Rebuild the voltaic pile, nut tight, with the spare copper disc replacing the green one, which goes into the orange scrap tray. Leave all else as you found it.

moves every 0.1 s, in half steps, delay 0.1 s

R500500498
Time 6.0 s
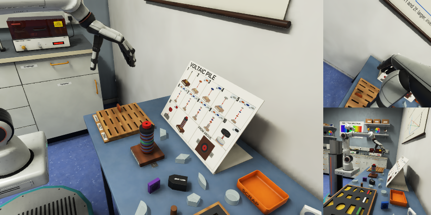C531 R442579472500600500590501544136t521485675i530648677m506649678r482650673l460647646e333526391

hold
Ri501500500m501500500r500485502l500497502
Ri503500500m502500500r501441491l502469509
Rm503500500r502417458l509424494
R500498500i502501500r503433425l510415454
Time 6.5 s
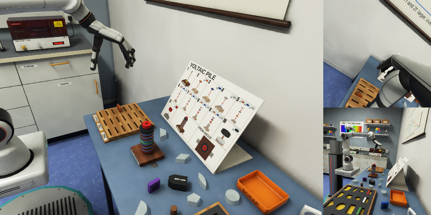C531 R442579472500600500590501544136t521485675i533648677m508649678r483586659l464605654e333526391

Rr502471437l506449436
Rl501488453
Rr501500493l500502483
Ri501499500r501500497l501502492
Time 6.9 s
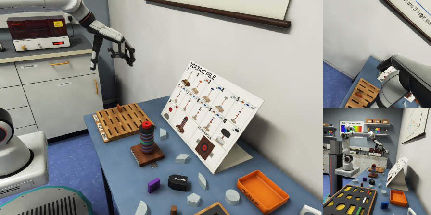C531 R442579472500600500590501544136t521484675i533648677m509649678r486557596l469555590e333526391

R507500489500506500500t500506502i501494501m500494500l501501495
R518502476500516500500t500511501i500489500m500488500
R532504461500526500500t500511501m500488500
R545504448500536500500t500511500i500496498m500488500
